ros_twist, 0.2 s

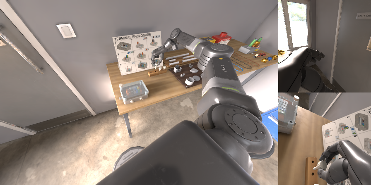R 533 -509 126, 0 -1 -100, 64 77 0, 17, tips 15 30 124, 24 62 126, 6 61 126, -10 40 59, -21 40 54. L 294 443 449, 74 -9 -66, -40 -86 -33, 96, tips 15 12 123, 21 -106 124, 4 -106 125, -13 -107 122, -28 -104 102. Base. Head -32 50. Camera 58 -42 553, 53 -34 -78, -54 -84 0

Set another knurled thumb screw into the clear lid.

right_twist: {linear: {x: -0.099, y: 0.128, z: 0.082}, angular: {x: 0.03, y: 0.01, z: 1.63}}
right_gripper: {position: 0.002}
right_thumb: {thumb_x: 0.000, thumb_y: 0.000, thumb_z: 0.000}
right_index: {index_x: 0.000, index_y: 0.000, index_z: 0.000}
right_middle: {middle_x: 0.000, middle_y: 0.000, middle_z: 0.000}
right_ring: {ring_x: 0.000, ring_y: 0.005, ring_z: -0.007}
right_little: {little_x: 0.000, little_y: 0.003, little_z: -0.006}
left_twist: {linear: {x: 0.001, y: 0.002, z: -0.001}, angular: {x: 0.00, y: 0.00, z: 0.00}}
left_gripper: {position: 0.096}
left_thumb: {thumb_x: 0.000, thumb_y: 0.000, thumb_z: 0.000}
left_index: {index_x: 0.000, index_y: 0.000, index_z: 0.000}
left_middle: {middle_x: 0.000, middle_y: 0.000, middle_z: 0.000}
left_ring: {ring_x: 0.000, ring_y: 0.000, ring_z: 0.000}
left_little: {little_x: 0.000, little_y: 0.000, little_z: 0.000}
cmd_vel: {linear: {x: 0.000, y: 0.000}, angular: {z: 0.00}}
head: {pan: 0.00, tilt: 0.00}
